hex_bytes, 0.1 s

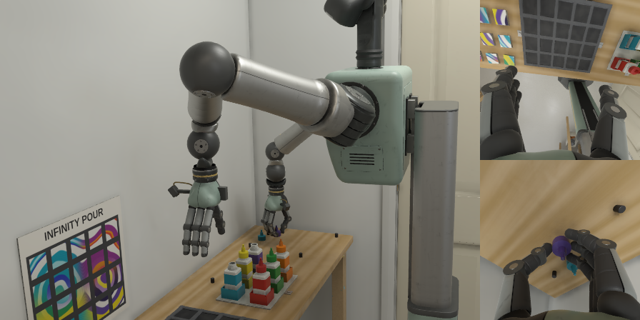R 116 699 1997, 0 100 -1, -89 0 -46, 27, tips 0 -21 144, 23 17 146, 0 24 147, -23 17 146. L -94 449 1246, 0 100 0, 37 0 93, 126, tips 0 76 145, 23 -74 147, 0 -74 147, -23 -74 147. Base. Camera 1575, -1 20 98, 100 4 0

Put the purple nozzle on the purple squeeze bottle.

8868DD77780F7FB5A1E64800800800800800800800800800800800800800800800800800800000800800800800800800800800800800800800800800800
